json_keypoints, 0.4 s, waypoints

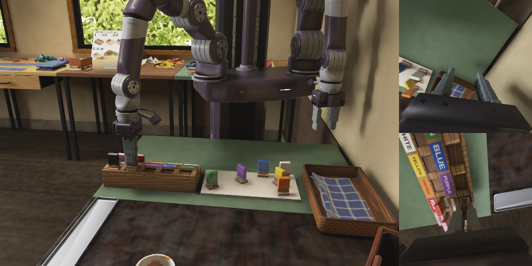R 281 -487 95, 1 -1 -100, 94 -35 1, 12. L 276 160 147, 0 0 -100, 5 100 0, 50. Base. Camera 1214 -479 525, -91 20 -36, 21 98 0
{"right": {"points": [280.5, -486.4, 215.3, 266.3, -481.4, 95.2, 296.4, -492.7, 95.5]}, "left": {"points": [276.4, 159.2, 266.5, 277.7, 194.5, 146.6, 274.2, 124.6, 146.4]}, "base": [0.0, 0.0, 0.000]}

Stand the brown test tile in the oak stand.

{"right": {"points": [280.5, -486.1, 213.3, 267.9, -482.1, 93.2, 294.8, -492.0, 93.4]}, "left": {"points": [276.2, 160.3, 266.2, 278.1, 195.4, 146.2, 274.2, 125.5, 146.1]}, "base": [0.2, 0.0, 0.000]}
